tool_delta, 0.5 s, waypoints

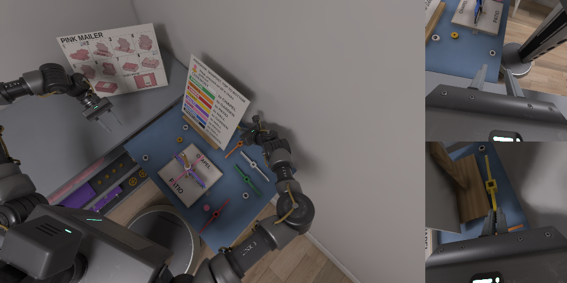R 157 891 429, -42 71 57, 81 0 59, 5. L -412 794 393, 49 71 -51, -72 0 -70, 39. Base. Camera 961, 2 92 38, 100 -2 0

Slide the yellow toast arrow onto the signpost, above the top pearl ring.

R499500499499500501495 L500500500500500501500 B500500457
